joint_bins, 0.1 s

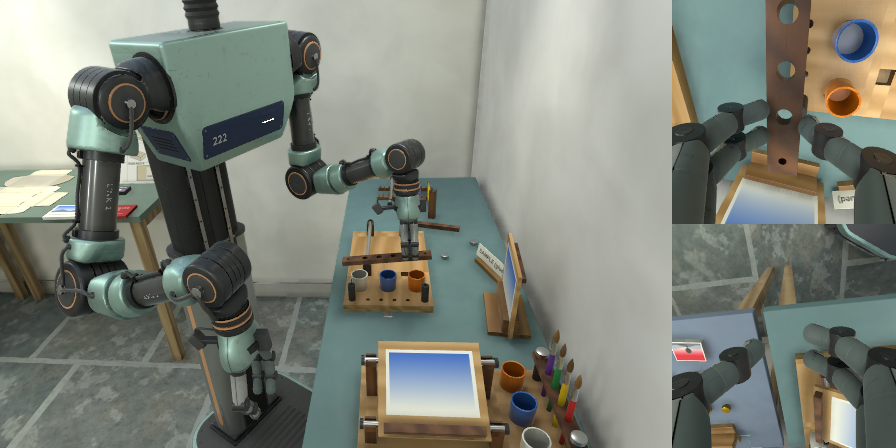R joints -2 26 119 28 -107 -104, 413 -323 191, 11 2 -99, -45 89 -3, 29, tips 0 -24 146, 12 23 146, -12 23 146. L joints -5 -1 121 6 -108 -58, 403 202 175, 13 -11 -98, -48 86 -16, 21, tips 0 19 145, 12 -19 146, -12 -19 146. Torso joints 865. Base. Camera 832 -627 767, -54 69 -48, 81 59 -6

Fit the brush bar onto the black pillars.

127 131 127 131 130 129 60 128 128 128 128 128 128 128 128 128 128 125 128 124 127 126 12 128 128 128 128 128 128 128 128 128 128 128 129 128
